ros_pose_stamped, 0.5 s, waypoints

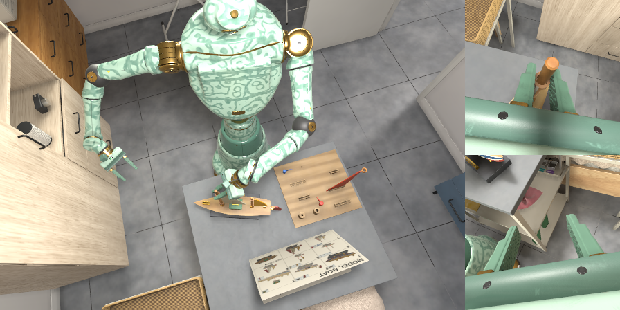R 354 -534 192, 55 56 -62, 71 -70 0, 62. L 516 -119 296, 19 -75 -64, -97 -25 0, 19. Base. Camera 803 7 1414, -37 -4 -93, 7 100 -7
right_pose: {position: {x: 0.3540, y: -0.5340, z: 0.1923}, orientation: {x: -0.829, y: -0.346, z: -0.405, w: 0.168}}
right_gripper: {position: 0.0622}
left_pose: {position: {x: 0.5163, y: -0.1191, z: 0.2963}, orientation: {x: 0.714, y: -0.555, z: 0.338, w: 0.260}}
left_gripper: {position: 0.0186}
base: {forward: 0.0000, left: 0.0000, turn_left: 0.000}

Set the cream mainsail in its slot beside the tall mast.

right_pose: {position: {x: 0.3538, y: -0.5339, z: 0.1925}, orientation: {x: -0.830, y: -0.346, z: -0.404, w: 0.167}}
left_pose: {position: {x: 0.5168, y: -0.1184, z: 0.2966}, orientation: {x: 0.715, y: -0.555, z: 0.337, w: 0.259}}
left_gripper: {position: 0.0336}
base: {forward: 0.0000, left: -0.0002, turn_left: 0.000}
